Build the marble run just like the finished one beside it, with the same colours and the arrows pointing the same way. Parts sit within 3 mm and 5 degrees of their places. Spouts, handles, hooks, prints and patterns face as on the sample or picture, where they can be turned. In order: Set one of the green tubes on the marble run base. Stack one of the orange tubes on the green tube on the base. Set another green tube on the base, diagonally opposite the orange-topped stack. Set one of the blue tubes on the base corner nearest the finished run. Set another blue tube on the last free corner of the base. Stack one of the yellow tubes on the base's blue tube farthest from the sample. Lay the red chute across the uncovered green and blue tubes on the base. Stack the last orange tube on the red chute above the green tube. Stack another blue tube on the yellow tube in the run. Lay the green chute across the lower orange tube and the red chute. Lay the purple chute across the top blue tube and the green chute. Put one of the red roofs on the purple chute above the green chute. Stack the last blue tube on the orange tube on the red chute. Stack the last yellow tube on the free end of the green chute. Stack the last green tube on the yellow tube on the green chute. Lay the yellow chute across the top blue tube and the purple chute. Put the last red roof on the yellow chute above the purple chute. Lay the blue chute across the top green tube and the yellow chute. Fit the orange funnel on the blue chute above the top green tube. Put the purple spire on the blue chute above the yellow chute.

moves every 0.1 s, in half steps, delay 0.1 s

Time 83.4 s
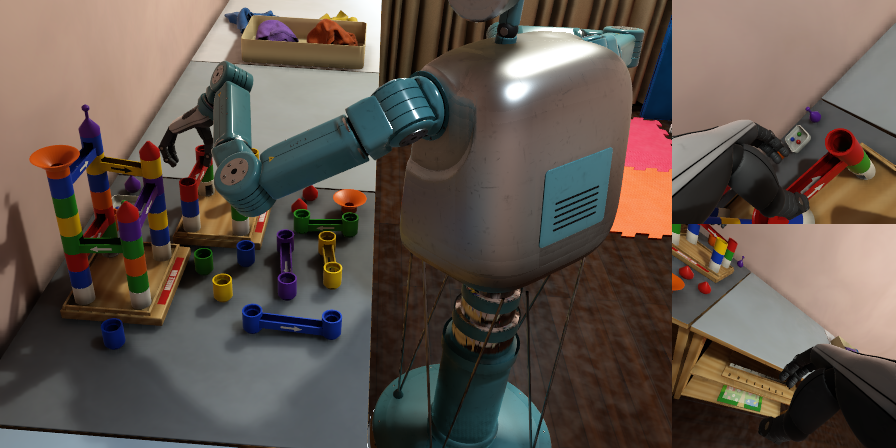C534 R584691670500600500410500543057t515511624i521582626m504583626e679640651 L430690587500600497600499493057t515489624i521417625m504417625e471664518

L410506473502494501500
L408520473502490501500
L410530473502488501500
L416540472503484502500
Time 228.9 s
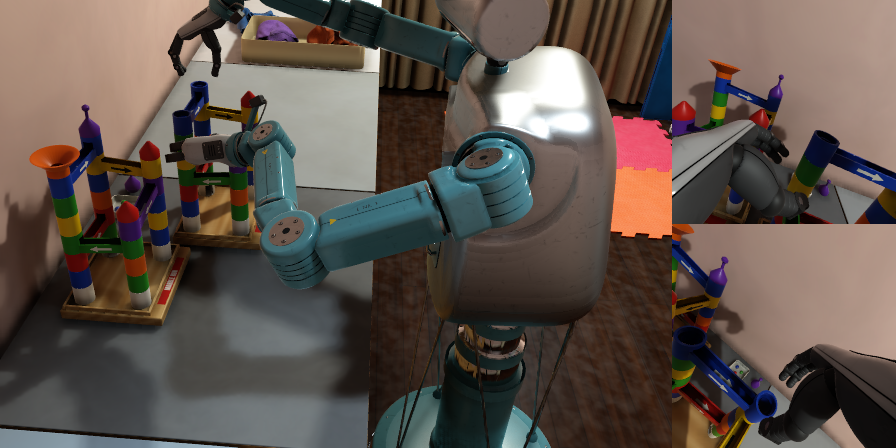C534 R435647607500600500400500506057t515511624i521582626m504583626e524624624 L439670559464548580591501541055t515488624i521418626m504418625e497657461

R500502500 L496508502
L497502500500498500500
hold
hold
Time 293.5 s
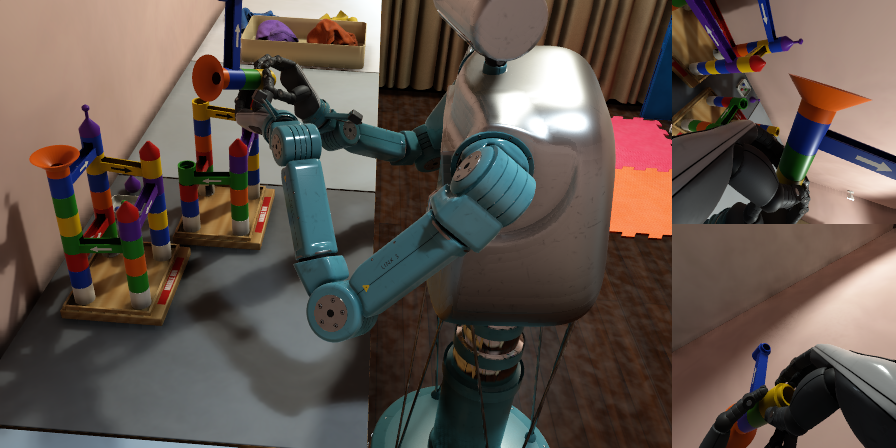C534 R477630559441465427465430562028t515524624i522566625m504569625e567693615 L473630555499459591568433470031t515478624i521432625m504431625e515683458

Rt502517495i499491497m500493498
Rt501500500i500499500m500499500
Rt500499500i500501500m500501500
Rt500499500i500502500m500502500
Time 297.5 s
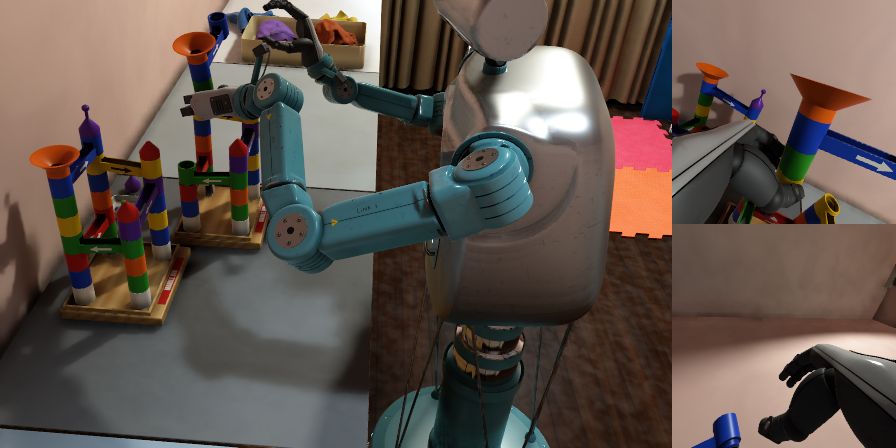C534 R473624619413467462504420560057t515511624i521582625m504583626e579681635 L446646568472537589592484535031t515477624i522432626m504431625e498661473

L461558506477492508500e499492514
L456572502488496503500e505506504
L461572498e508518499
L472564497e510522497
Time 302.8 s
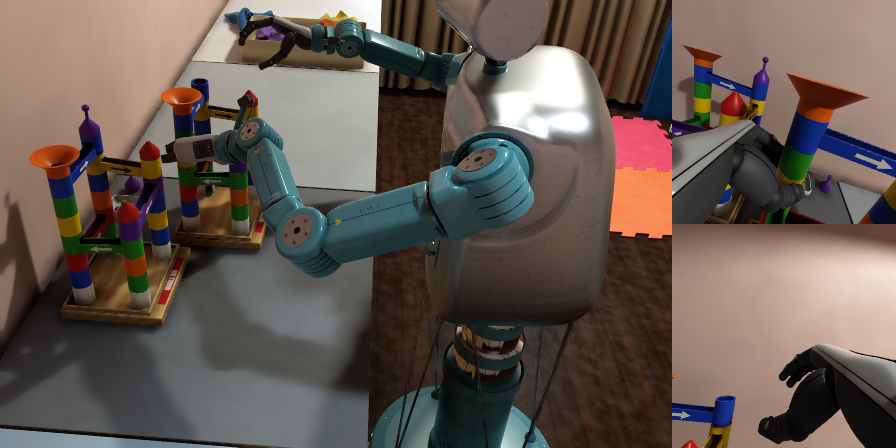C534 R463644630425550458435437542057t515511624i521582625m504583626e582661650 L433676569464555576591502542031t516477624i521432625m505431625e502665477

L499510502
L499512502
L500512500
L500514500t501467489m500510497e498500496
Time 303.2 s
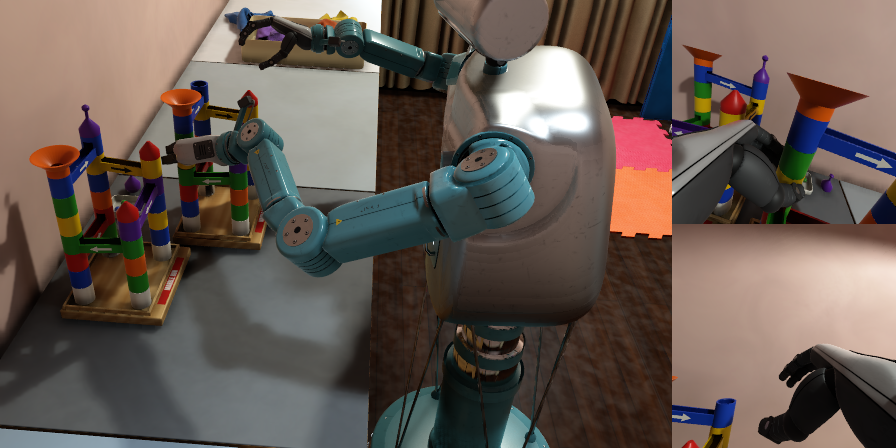C534 R463644630424550458435437542057t515511624i521582625m504583626e582661650 L433677569464555575591502542031t517477624i521432625m505432625e502665478

L499514502
hold
hold
hold
L500504500502500501500t500483496i499512497m500505499
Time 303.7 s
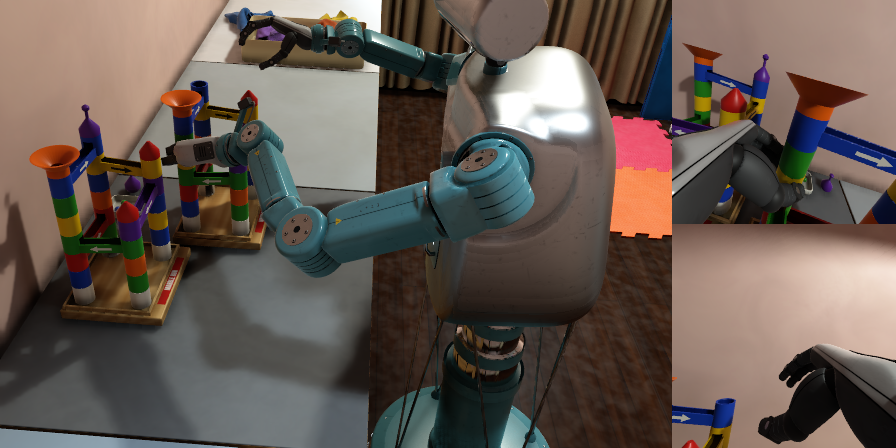C534 R463644630424550458435437542057t515511624i521582625m504583626e582661650 L433678569464555575591502542030t517477624i521432625m505431625e501665477

L500500500t501500500i500501500m500501500
L500498500503500500500t500501500i500499500m500499500
Lt500501500i501499500m500498500
Lt500501500i500498500m500498500
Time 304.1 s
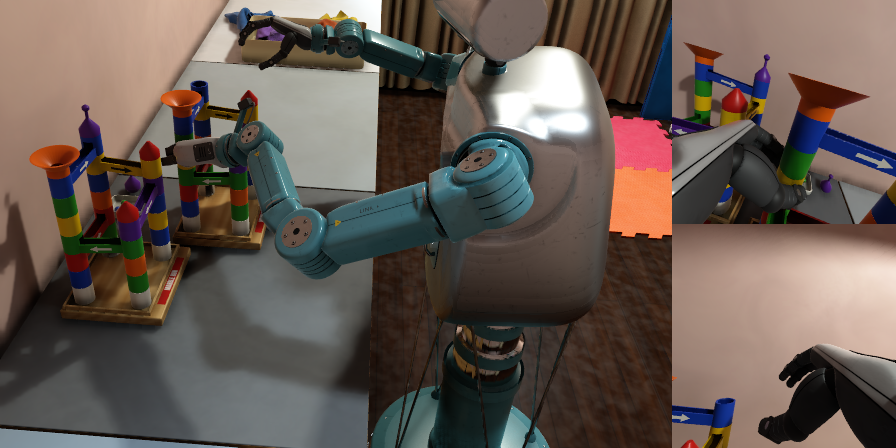C534 R463645630425550458435437542057t515511624i521582625m504583626e582661650 L433678568464554576591502542035t517480624i520430626m505430625e501665477

Lt500502500i500498500m500497500
Lt499507500i500491500m500492500
Lt499509500i500489500m500490500
Lt499507500
Lt499503500i500496499
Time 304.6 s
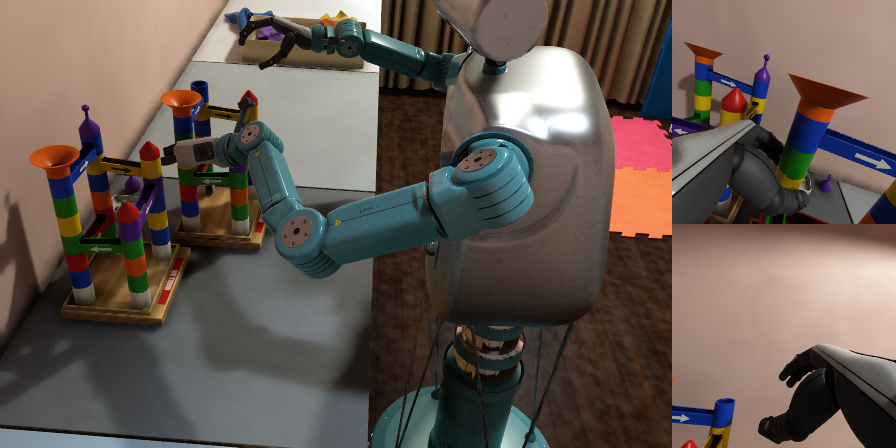C534 R463644630425550458435437542057t515511624i521582625m504583626e582661650 L433678569464554576591502542051t516487624i521420626m505421625e501665477

R498500503 L501498498
R495498516502502494500 L507486488m499499500
R493498532505504486500 L516470475
R494496545507506478500 L528452463
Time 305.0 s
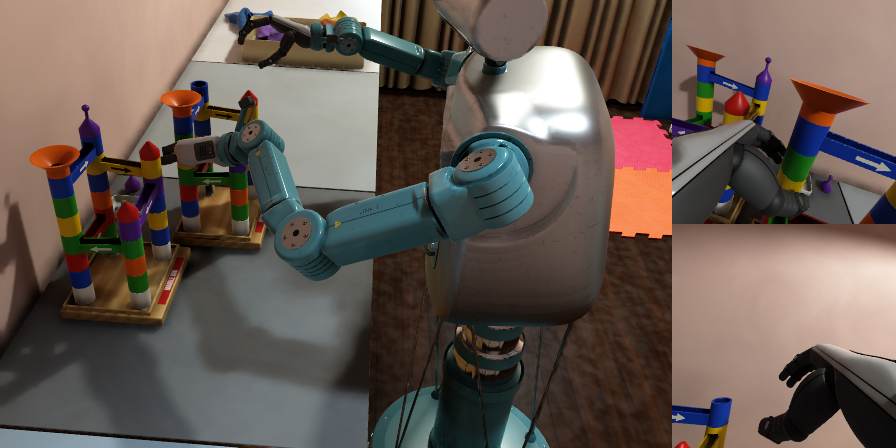C534 R462644632426553459433438542057t515511624i521582625m504583626e582660650 L434676567464554576591502542055t515489624i521418625m504418625e501665476

R493496552509510472500 L535440456e491490456
R496496555511512468500 L539430454503496500500e488486459
R498496553512512467500 L541424456506494499500e491486468
R502496551512512467500 L543420460510490497500e492486481
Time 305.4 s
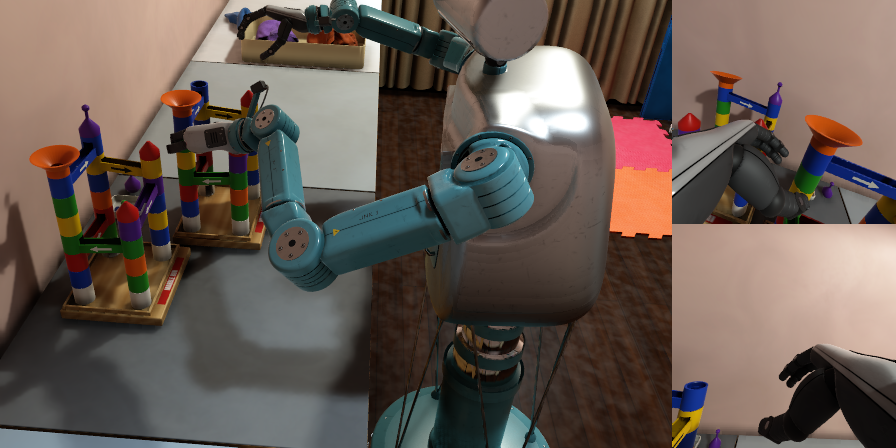C534 R462644643436570468425450543057t515511624i521582625m504583626e580649654 L441662558462553576590501544056t515489624i521418625m504418625e500664467

R507496548512512467500 L542418464511488496500e490480493
R512498544512512467500 L533412470504492498500e484470501
R512498544511510466500 L523406480497500500500e479454504
R511498546512510464500 L505404496489508504500e476438512
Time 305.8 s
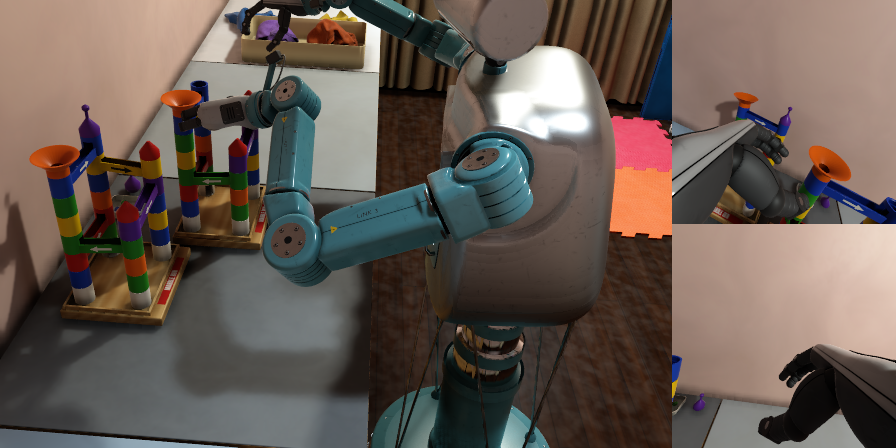C534 R464644654453586480418466546057t515511624i521582625m504583626e573644655 L449644550458550576587498549056t515489624i521418625m504418625e497660464

R511498546514508465500 L486406512485514506500e477428518
R511498548514506465500 L474424521488510506500e482436524
R512500551514506465500 L473446522
R509498554512506467500 L482472514
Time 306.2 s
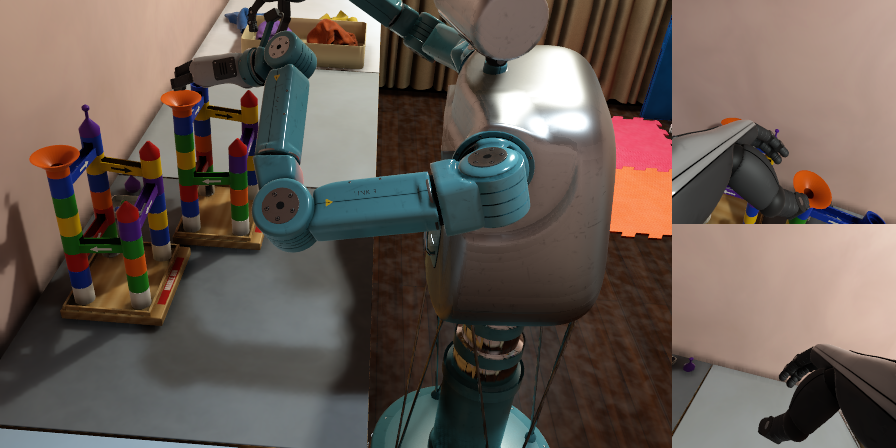C534 R467644664475596489414483548057t515511624i521582625m504583626e564640653 L446627553462555575590505543056t515489624i521418625m504418625e493646468

R508498559512506467500 L494490505500502500500
R509498554512506471500
R510500547510506480500
R506502529506504489500
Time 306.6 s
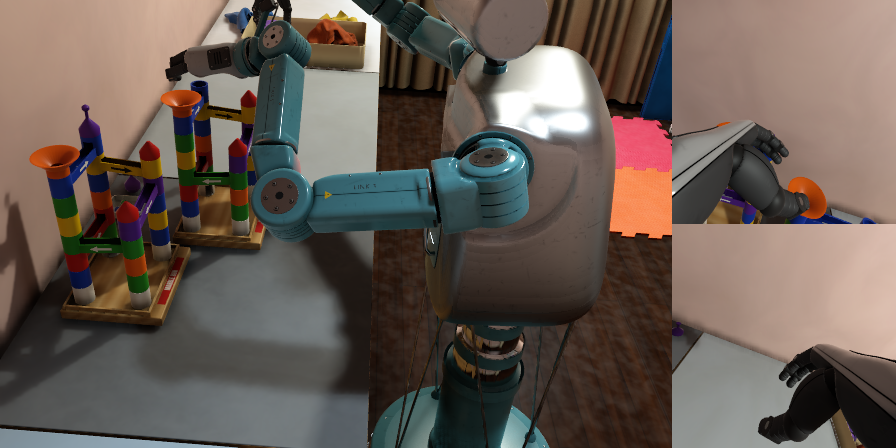C534 R470644676497600498414498551057t515511624i521582625m504583626e553634650 L445625554462555575591505542056t515489624i521418625m504418625e492643470

R502500511
hold
hold
hold
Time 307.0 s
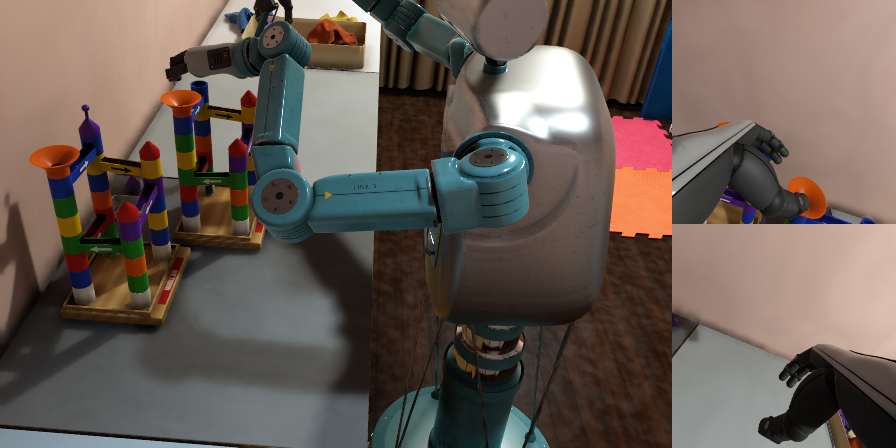C534 R471644679500600499414500552057t515511624i521582625m504583626e551632649 L445625554462555575591505542056t515489624i521418625m504418625e492643470

B499499502
B497494509
B495487518
B493480528
R500502503 B490473537
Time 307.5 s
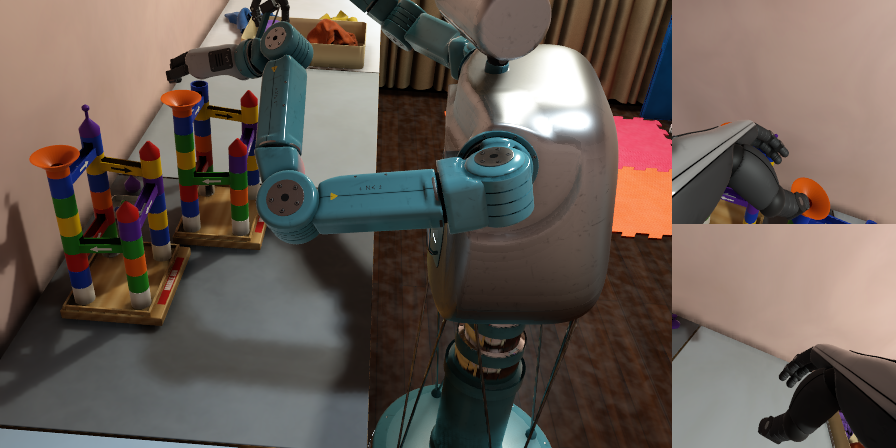C534 R468644677500600500413500549057t515511624i521582625m504583626e549632650 L445625552460554574589505545056t515489624i521418625m504418625e495643470

B488467546
B487462553
B486457560
B484452566
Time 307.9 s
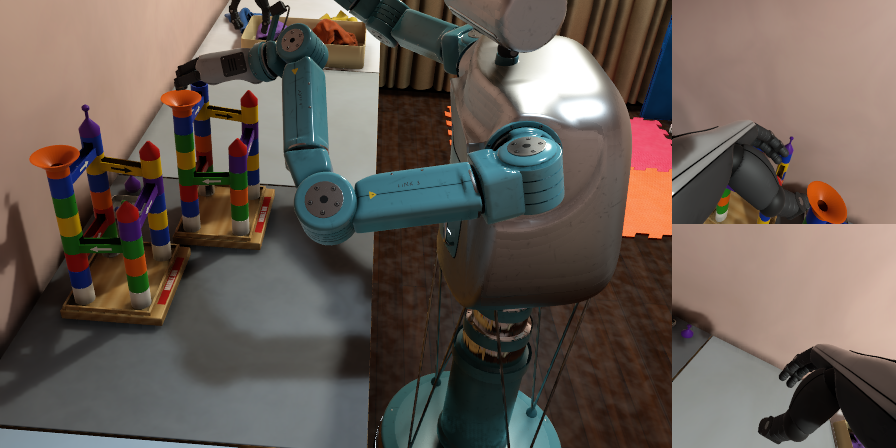C534 R455644672500600500407500537057t515511624i521582625m504583626e539632656 L449625545451554568583505556056t515489624i521418625m504418625e510643469

B483449571
B483446574
B482444577
B482443579
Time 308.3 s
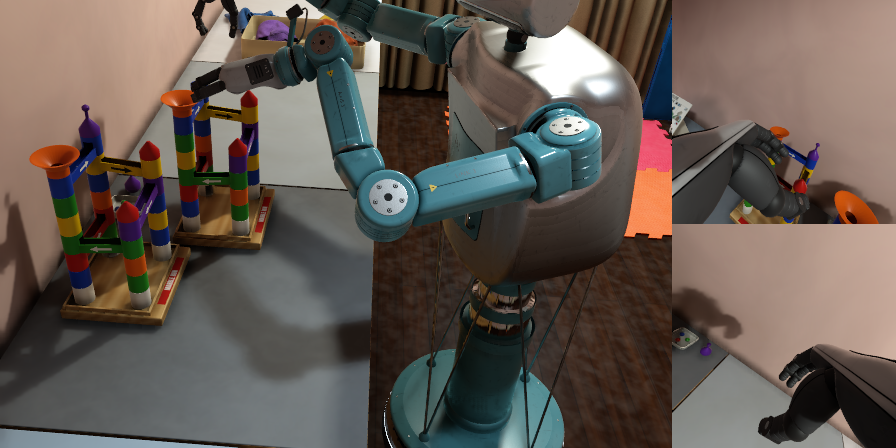C534 R435644659500600500401500516057t515511624i521582625m504583626e521632662 L457625534437554556569505573056t515489624i521418625m504418625e532643473

B482443580
B482443579
L498500499 B483445576
B483447573
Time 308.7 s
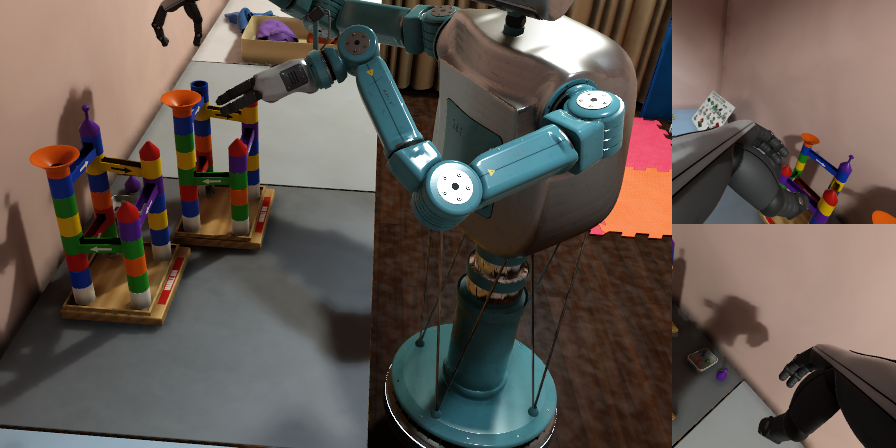C534 R417644640500600500400500492057t515511624i521582625m504583626e500632663 L469625524426554539549505587056t515489624i521418625m504418625e556643483

B484450569
B485454564
B486459557
B488464550
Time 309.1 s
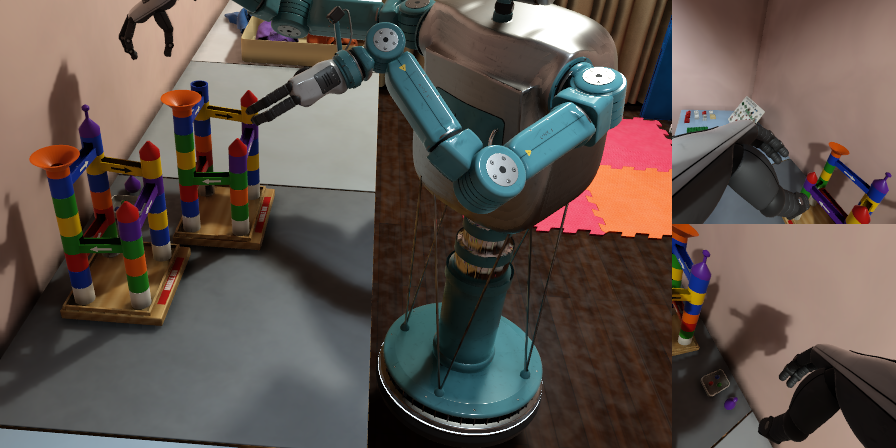C534 R405644621500600500404500471057t515511624i521582625m504583626e481632661 L480625518419554522529505595056t515489624i521418625m504418625e575643497

B489470543
B491476534
B494483525
B496490515
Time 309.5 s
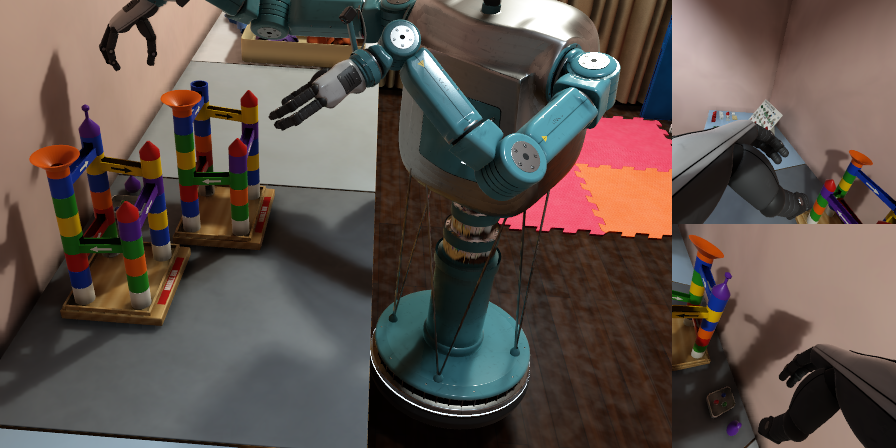C534 R400644607500600500409500458057t515511624i521582625m504583626e470632657 L488625515417555511516505599056t515489624i521418625m504418625e585643507

hold
hold
hold
hold
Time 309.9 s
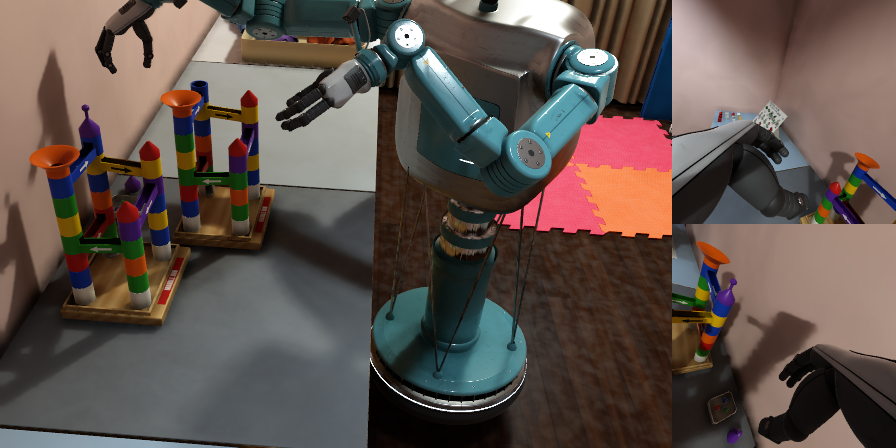C534 R399644604500600500410500456057t515511624i521582625m504583626e468632656 L490625515417555509513505599056t515489624i521418625m504418625e587643509

hold
hold
hold
R500502500 L500502500
R498510499e498516493 L498510499e488530513
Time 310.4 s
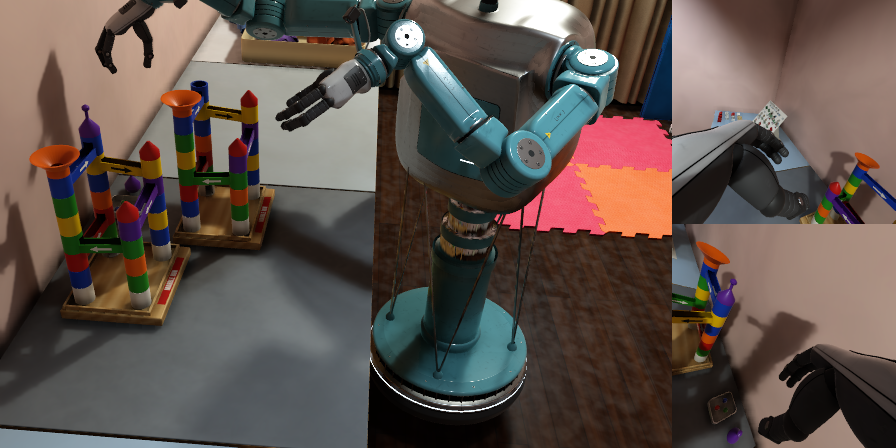C534 R399644604500600500410500456057t515511624i521582625m504583626e468632656 L490625515417555509513505599056t515489624i521418625m504418625e587643509

R498526499e496536489 L498526499e474568525
R498544496501500498500e492556487 L497546498501500498500e466592532
R497554498e491566488 L497556498e468598533
R500558497e492568494 L498558499e470596533
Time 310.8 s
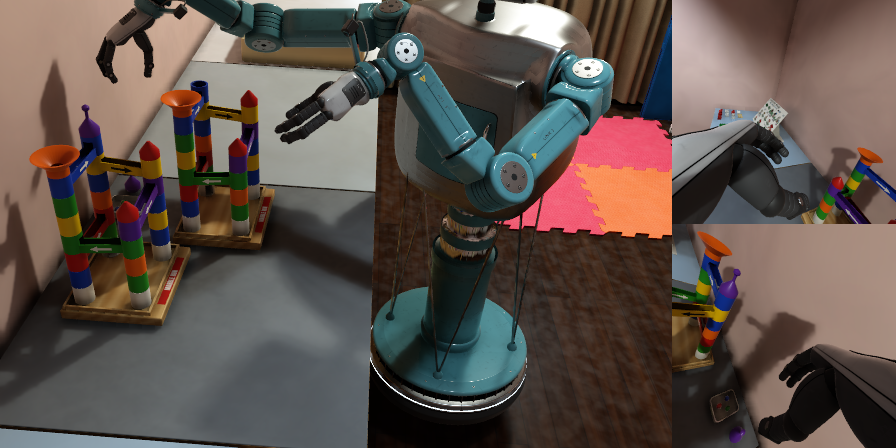C534 R399651604501600500410501456057t515511624i521582625m504583626e467639654 L490632514417555509514504599056t515489624i521418625m504418625e582655514

R502552501e492564497 L500550500e473584530
R499542502e491556496 L500542500e475570524
R500538500e492552494 L500540500e474564521
R500538500e491552496 L500538500e473562522
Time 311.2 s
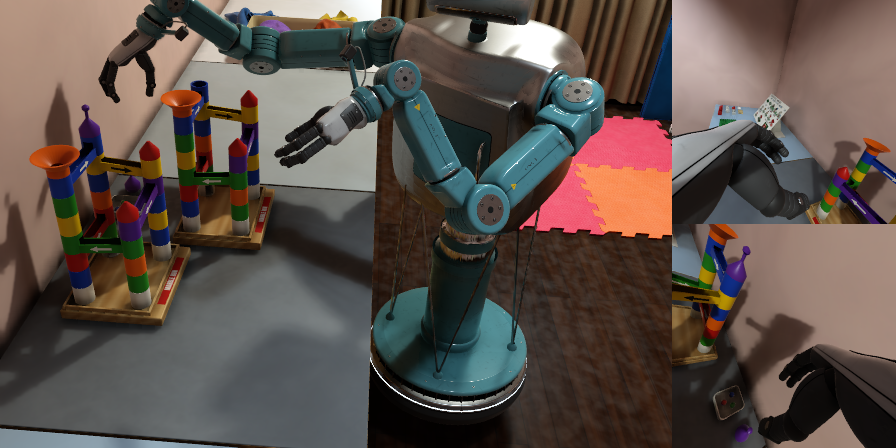C534 R399662603501600500410501456057t515511624i521582625m504583626e465652653 L490642514417555509514504599056t515489624i521418625m504418625e577673520

R502540501e491554496 L500538500e470566530
R502534501e490552493 L500534503e465562536
R502520501e490542490 L502520504e464550538
R503504502499500502500e494522491 L503504502499500502500e474526535
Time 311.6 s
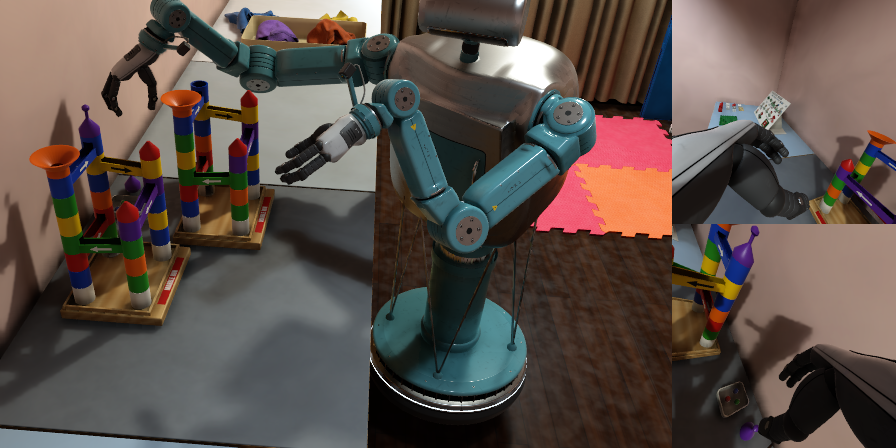C534 R399670604501600500410501456057t515511624i521582625m504583626e463664652 L490650514417555509514504599056t515489624i521418625m504418625e570687526

Le489510522
R502498501
hold
hold
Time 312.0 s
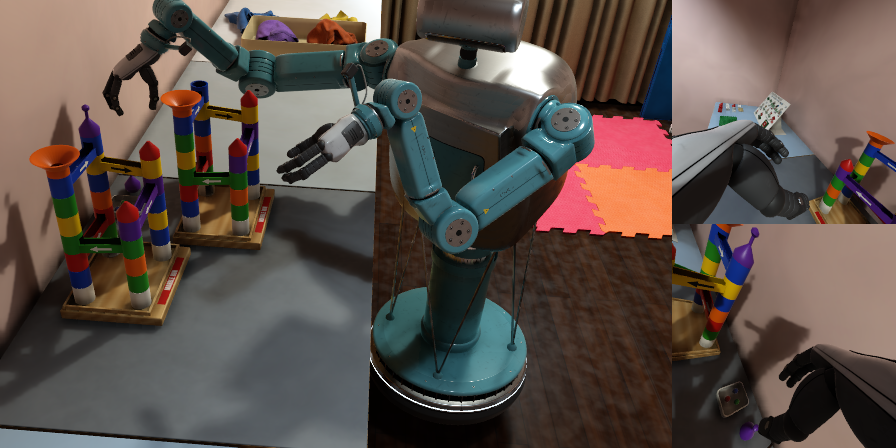C534 R399669604500600499410500456057t515511624i521582625m504583626e463667651 L490649515417554509514505599056t515489624i521418625m504418625e567690530

R491518506
R480538510500504500500
R468560516501512498500
R464572518501518498500
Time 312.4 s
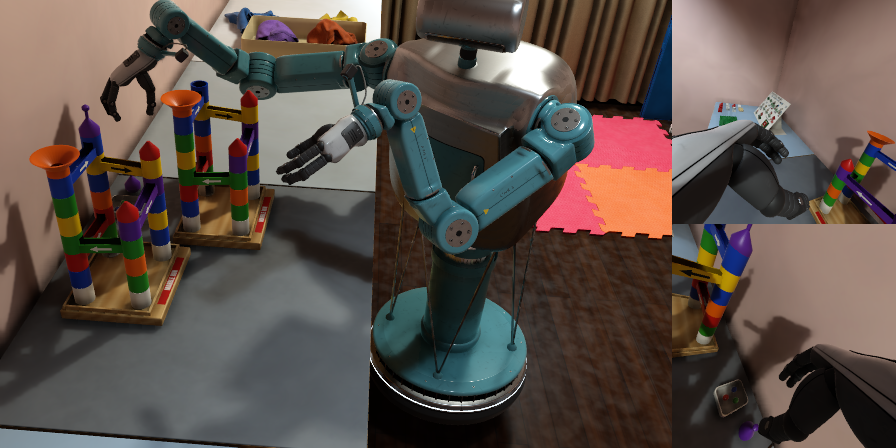C534 R396674605500600500409500458057t515511624i521582625m504583626e463668652 L490650515417554509514505599056t515489624i521418625m504418625e567690530

R465582524500518500500
R468588526500512500500
R477592530502496501500
R486590529502480501500
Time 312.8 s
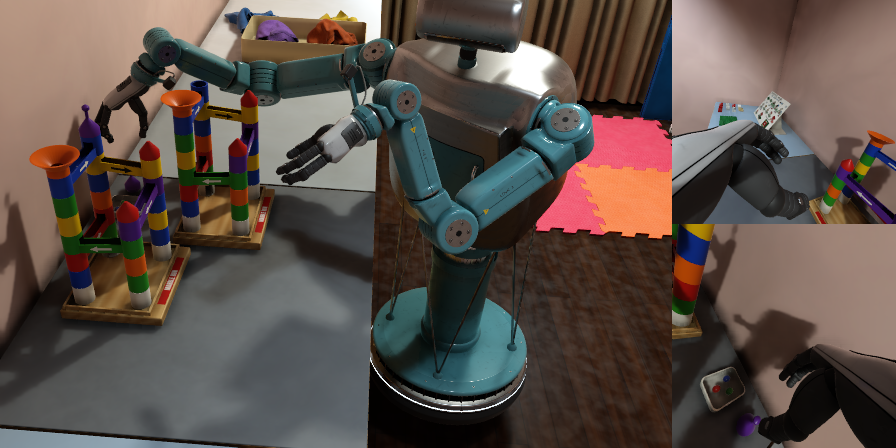C534 R389692610501600500406501467057t515511624i521582625m504583626e465674655 L490650515417555509514505599056t515489624i521418625m504418625e567690530

R493580522500478500500
R496566515500486500500
R500548507
R500532503
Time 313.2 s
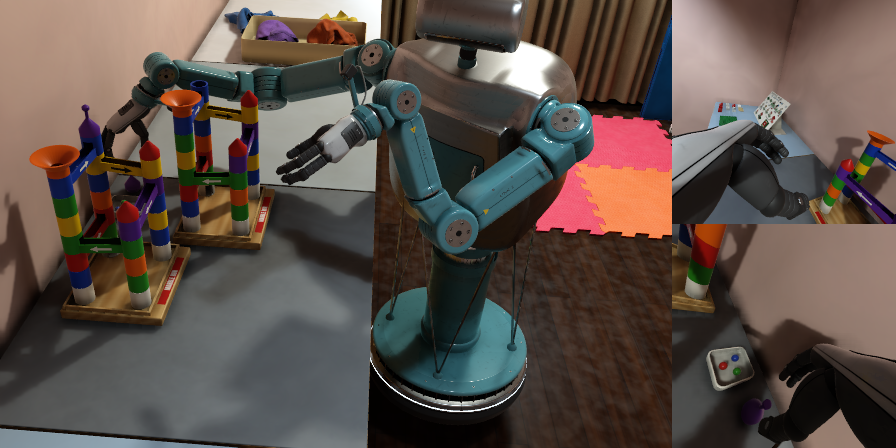C534 R388708615501600501410501456057t515511624i521582625m504583626e468680660 L490650515417554509514505599056t515489624i521418625m504418625e567690530

R502518501
hold
R501502498
hold
hold
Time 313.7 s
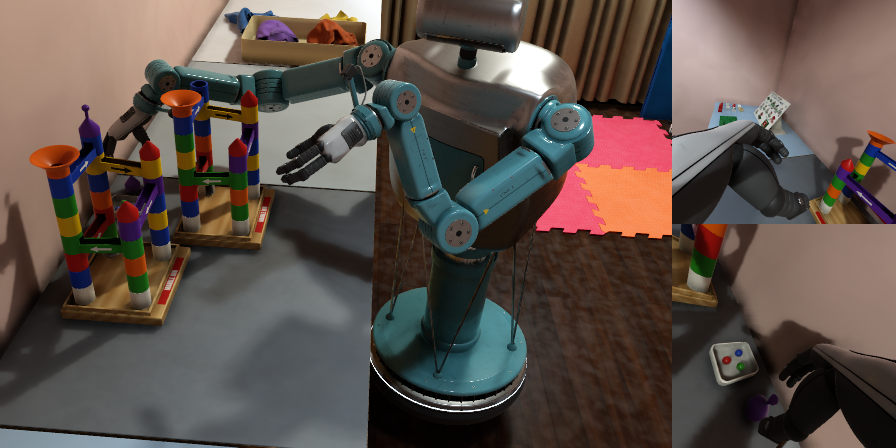C534 R388711615501600501410501456057t515511624i521582625m504583626e469682661 L490650515417554509514505599056t515489624i521418625m504418625e567690530

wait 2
R501520498499498502500t500507500i500495500m500495500
R502540497
R502552497i500495500m500495500
R501550498t500504500i500495500m500494500
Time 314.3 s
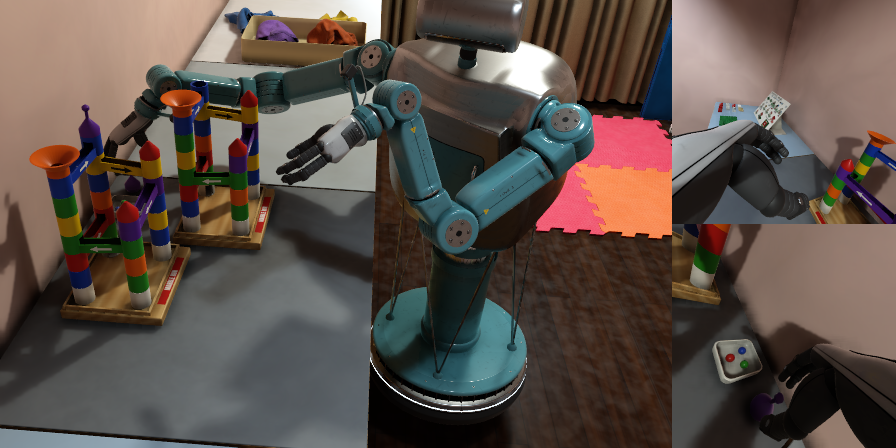C534 R388715614500600500411500455049t515515624i521579625m504580626e470684661 L490650515417554509514505599056t515489624i521418625m504418625e567690530

R500542500t500504500i500496500m500494500
R500530500i500496500m500494500
R500518500t500504500i500496500m500494500
R500508500t500504500i500496500m500494500
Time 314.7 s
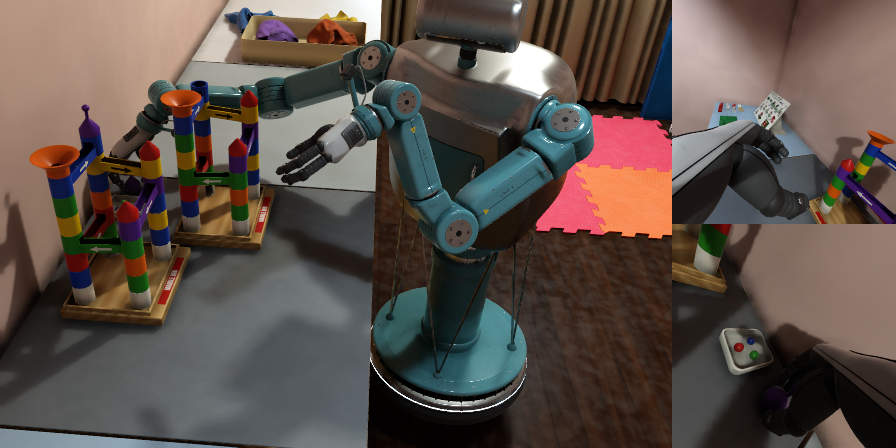C534 R389724614500600500411500455038t516520624i521574625m504573626e471687661 L490650515417555509514505599056t515489624i521418625m504418625e567690530

Rt499504500i500496500m500494500
Rt499499500i500496500m500499499
Ri500496500
Ri500496500
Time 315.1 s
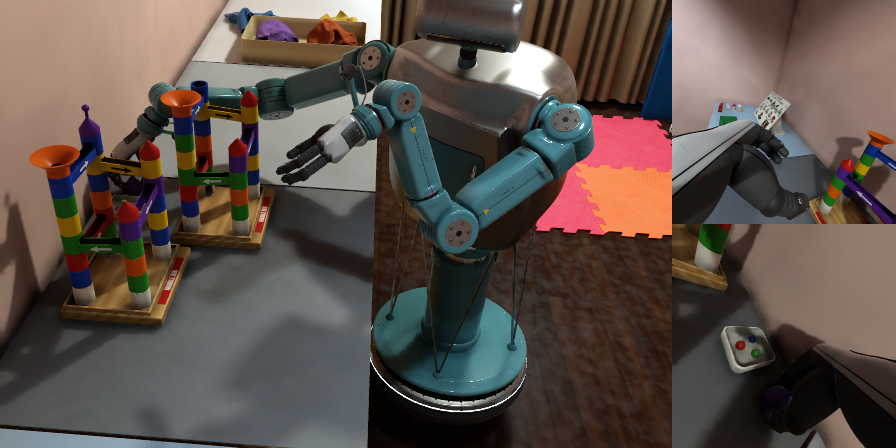C534 R389725614500600500411500455033t515521625i521569625m504569626e472687661 L490650515417554509514505599056t515489624i521418625m504418625e567690530

Rt501508499i500499500m501497500
R500488500t501513498i500497499m501495499
R500468500t501510498i500499499m500496499
R500440500499502502500t501510499i499496499m500495499
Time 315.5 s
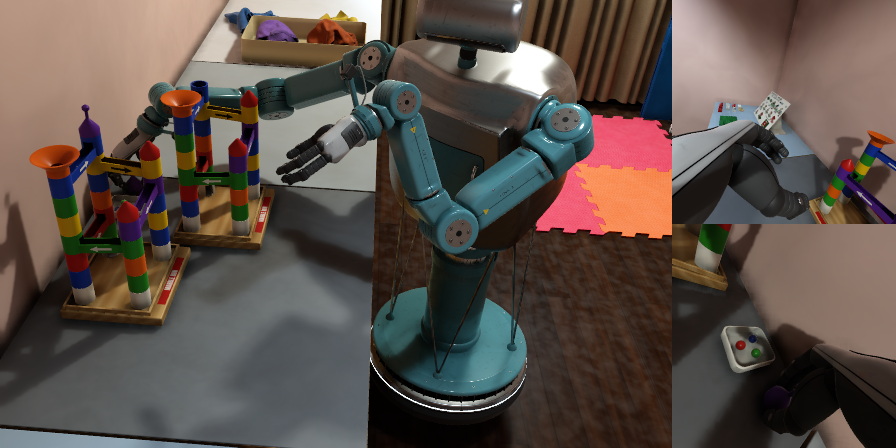C534 R389724614500600500411500455032t515522624i521568625m504569626e472687661 L490650515417555509514505599056t515489624i521418625m504418625e567690530

R500418503497508500500t501510498i499494499
R502406504498516499500t500511498m500494498
R505404506501528498500
R510410507501534498500
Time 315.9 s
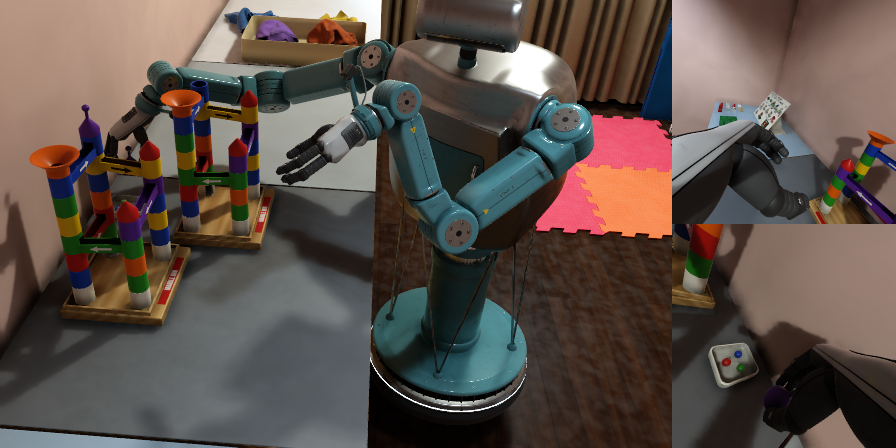C534 R389709615500600499408499460031t516522625i521568625m504569626e469682661 L490650515417554509514505599056t515489624i521418625m504418625e567690530

R513420510500538500500
R514426511500538500500t500513497i500493498m501494498
R520430510500538500500t500514497i500492498
R525428506500538500500t500515497m501493498
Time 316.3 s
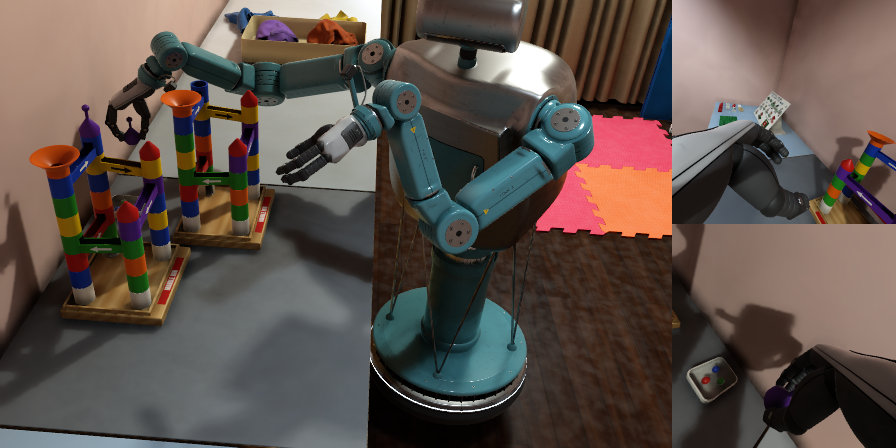C534 R391691617500600499401500486031t516522625i521568625m504569625e467676660 L490650515417554509514505599056t515489624i521418625m504418625e567690530

R532424501501538498500t500511498i500495499m500495499
R536420495501536498500t500513497i500494498m500494498
R540418487500534500500t500514497i500493498m500493498e485458464 L500500500
R542420481500530500500t500516496i499492497e487432490
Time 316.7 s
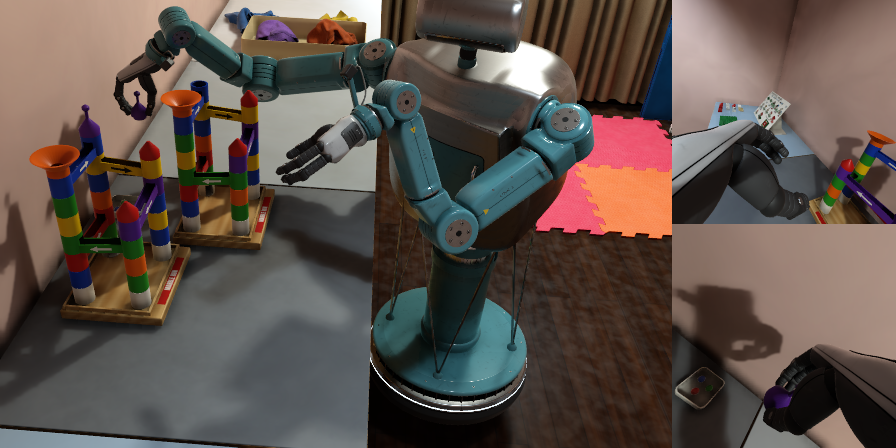C534 R398675617500600499401500513031t516522625i521568625m504569626e464671654 L490650515417555509514505599056t515489624i521418625m504418625e567690530

R537432480500524500500i499492498e491410518
R530452490501518498500e499412532
R515478496500510497500e503450522
Re503484510
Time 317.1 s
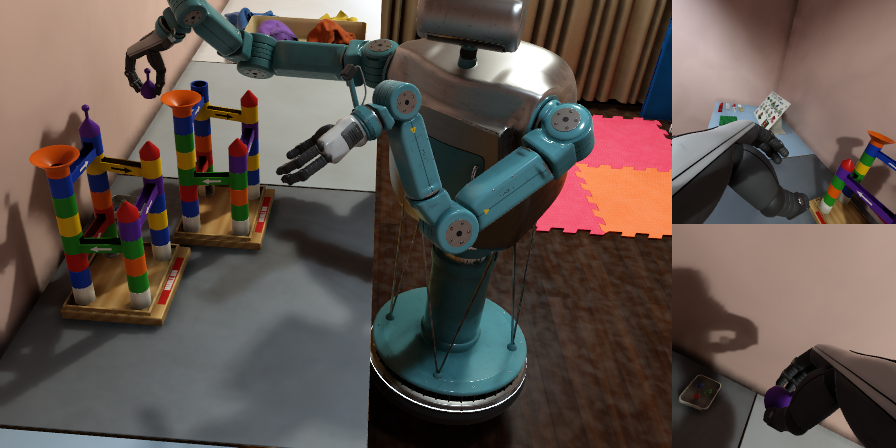C534 R405661614499600500405499531030t515523624i521568625m504569626e462654656 L490650515417555509514505599056t515489624i521418625m504418625e567691530

Rt500513497i500493498
R500500500t500510498i500494499m501494498
hold
R502494501 L502494501e496496512
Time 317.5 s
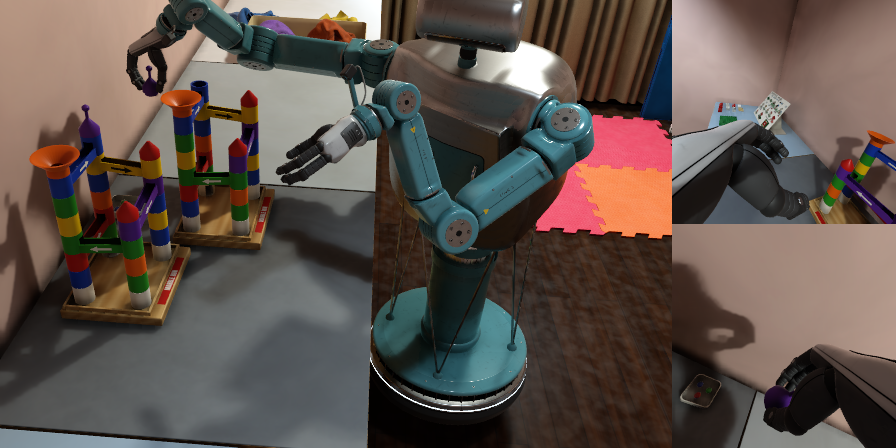C534 R406660614500600499406500533031t515523624i521568625m504569626e462652657 L490650515417554509514505599056t515489624i521418625m504418625e567690530

R502480501e504484501 L500480503e493486532
R502462501499500502500e507468498 L502462504e494470548
R503450502e509460492 L503448502499500502500e494456551
R502446501e508460486 L502444501e495448546
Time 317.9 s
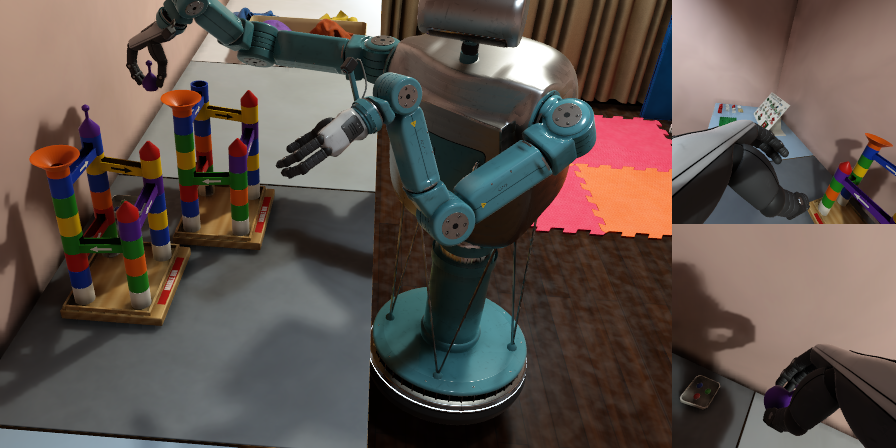C534 R406656614500600499406500533031t515522624i521568625m504569626e463649656 L490645515417554509514505599056t515489624i521418625m504418625e566687536

R500452500e508462483 L500452500e499448534
R498454499e508464486 L500456500e505450524
R500458500e508464486 L500458500e508452513
R500460500e508466486 L500460500e508454509
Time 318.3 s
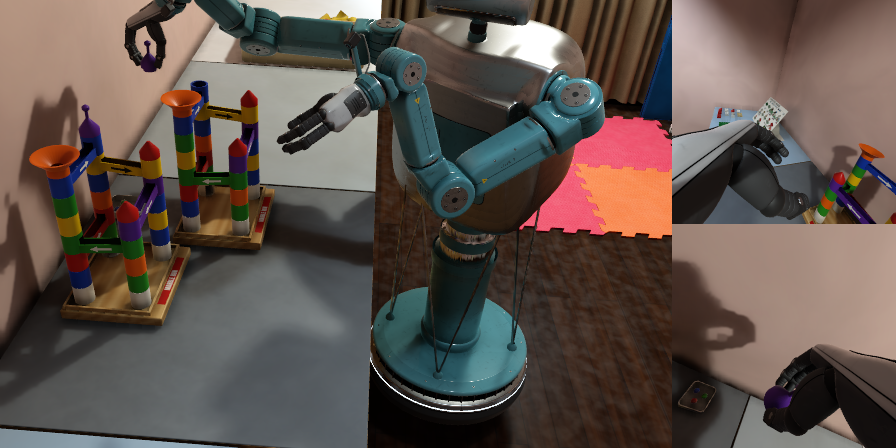C534 R406645614500600499406500533031t515522624i521568625m504569626e465640653 L491634515416554509514505599056t515489624i521418625m504418625e566676544

R498464499e509468484 L500464497e510456507
R497466498e509470482 L498466496e511456508
R498474496e510472487 L497474498e513460510
R500488497503500500500e506484492 L498490499501500498500e510478507
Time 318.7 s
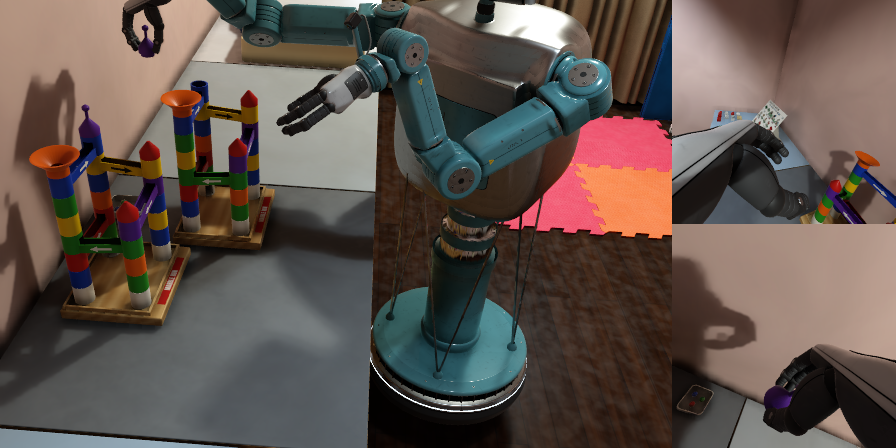C534 R406636614500600499406500533031t515522624i521568625m504569626e467633650 L490626515416554509514505599056t515489624i521418625m504418625e568666545

R498500499e502496494 L498500499
hold
hold
hold
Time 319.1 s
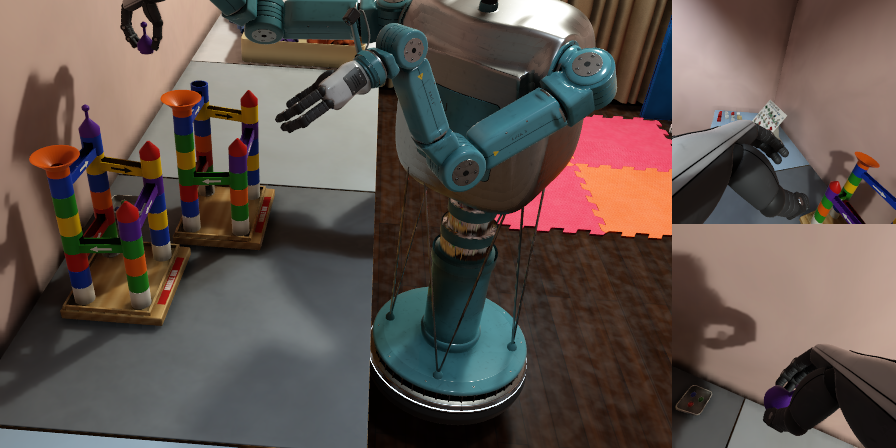C534 R406635613500600500406500533031t515522624i521568625m504569626e467631649 L490625515417555509514505599056t515489624i521418625m504418625e569664546

hold
B501502500
B503507502
B504512504
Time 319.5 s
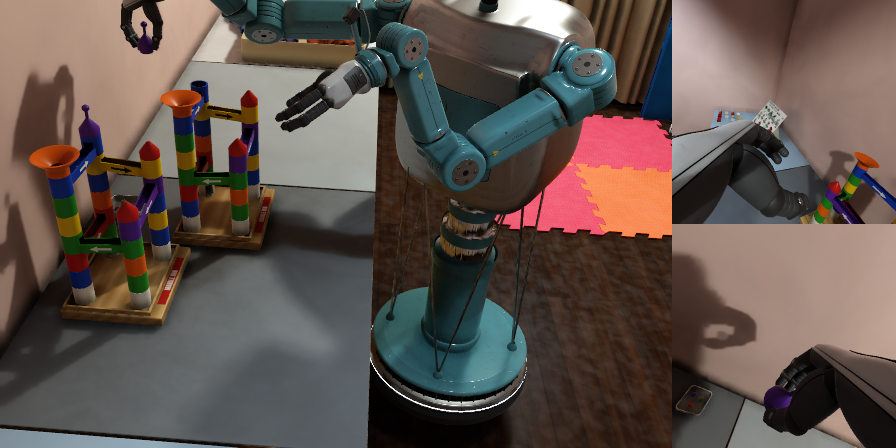C534 R406635613500600500406500533031t515522624i521568625m504569626e467631648 L490625515417555509514505599056t515489624i521418625m504418625e569664546

B503510503
hold
hold
hold
